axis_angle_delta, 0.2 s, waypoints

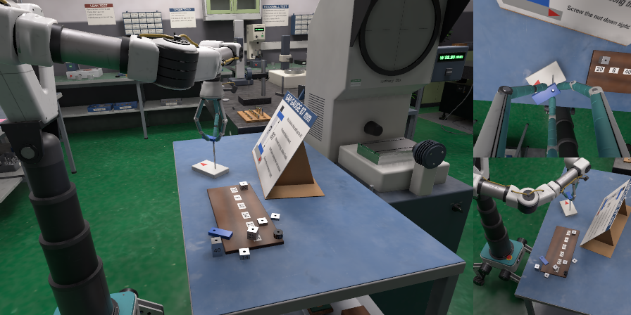R 501 172 145, -4 0 -100, -37 -93 1, 24, tips 0 -18 199, 16 9 199, -16 10 199. Base. Camera 422 -883 498, 14 91 -38, 99 -17 -3

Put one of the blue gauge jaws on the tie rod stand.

position: -0.1 0.0 -0.9; rotation: 0.42 -0.35 -0.84 1.9; gripper: 0.9; thumb: -0.1 1.0 -0.3; index: -0.9 -0.6 -0.3; middle: 1.3 -1.1 -0.5
